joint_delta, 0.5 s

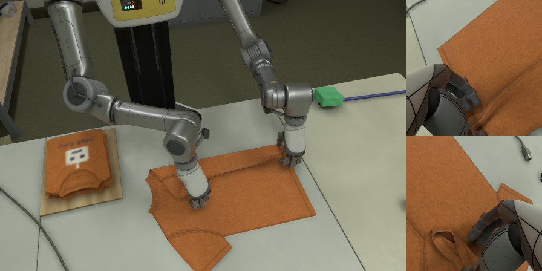R joints 52 12 -50 71 36 -82 40, 690 -7 35, -34 -9 -94, 91 24 -35, 40, tips 14 23 134, 25 79 135, 6 79 135, -11 79 131. L joints 28 23 -11 89 25 -94 13, 647 318 35, -35 3 -94, -93 8 35, 40, tips 14 -23 134, 25 -79 135, 7 -79 135, -11 -79 132. Torso joints 709. Base. Camera 1171 -142 905, -60 21 -77, 32 95 0

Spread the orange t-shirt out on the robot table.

R490505497518479513509499t500500500i500500500m500501500r500500500 L487499504515493522499499t500500500i500500500m500500500r500500500
